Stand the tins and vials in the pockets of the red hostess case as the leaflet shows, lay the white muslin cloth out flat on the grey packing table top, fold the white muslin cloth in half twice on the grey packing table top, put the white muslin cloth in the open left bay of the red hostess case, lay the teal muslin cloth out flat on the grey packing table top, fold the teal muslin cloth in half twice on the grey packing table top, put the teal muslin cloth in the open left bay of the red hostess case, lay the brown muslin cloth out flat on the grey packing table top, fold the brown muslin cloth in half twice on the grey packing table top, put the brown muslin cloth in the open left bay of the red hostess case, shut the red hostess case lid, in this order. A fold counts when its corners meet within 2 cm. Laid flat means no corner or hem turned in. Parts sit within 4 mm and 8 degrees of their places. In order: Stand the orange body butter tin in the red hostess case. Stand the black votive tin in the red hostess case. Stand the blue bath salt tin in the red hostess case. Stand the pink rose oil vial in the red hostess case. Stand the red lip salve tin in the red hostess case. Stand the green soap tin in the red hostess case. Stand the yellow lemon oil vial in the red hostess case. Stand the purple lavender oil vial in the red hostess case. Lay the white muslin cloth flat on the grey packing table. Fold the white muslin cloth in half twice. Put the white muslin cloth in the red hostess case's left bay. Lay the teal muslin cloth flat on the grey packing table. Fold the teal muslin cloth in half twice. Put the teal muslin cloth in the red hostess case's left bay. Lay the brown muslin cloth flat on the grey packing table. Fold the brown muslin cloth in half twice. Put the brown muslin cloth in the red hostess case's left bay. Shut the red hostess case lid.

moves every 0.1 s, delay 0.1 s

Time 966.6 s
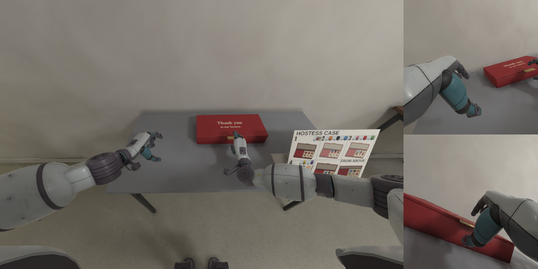C548 R556665385496557582507418557046t521512653i521604655m509554593e648600282 L455635352541585534500537407065t521500653i521384655m509446593e340578243 E500548

R497479471496499502500t500489500i500511500e514487487
R496480470495498501500e515486487
R496477473495498502500e515485488
R495477474493498502500e515484489
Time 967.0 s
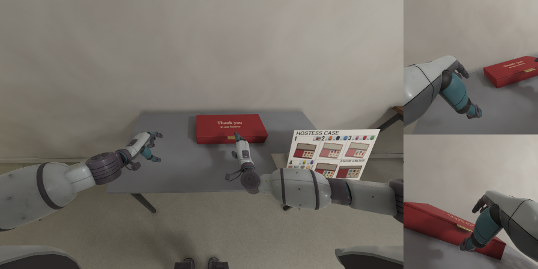C548 R555657373494561579507421561066t521499653i521617655m509554593e654596277 L455635352541584535500538407068t521502653i521382655m509446593e340579243 E500548

R496474476493498502500e515481489
R496472477492497503500e515479489
R495473477491497503500e515479489
R495472478491496503500e514478490
